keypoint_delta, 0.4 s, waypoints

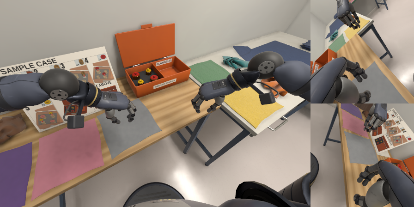R 192 382 292, 0 100 1, -99 0 12, 26, tips 15 26 125, 24 67 125, 6 67 125, -10 40 66, -21 39 59. L -117 382 244, 0 100 1, -92 0 -40, 26, tips 15 -26 124, 24 -68 125, 6 -68 125, -10 -40 66, -21 -39 59. Base. Head -8 50. Camera 1386, 0 76 64, 100 0 0

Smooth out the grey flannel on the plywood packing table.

R499501504496501500505501498t500500500m500500500r500500500l500500500 L499501504505501501497501498t500500500i500500500m500500500r500500500l500500500 B501500546
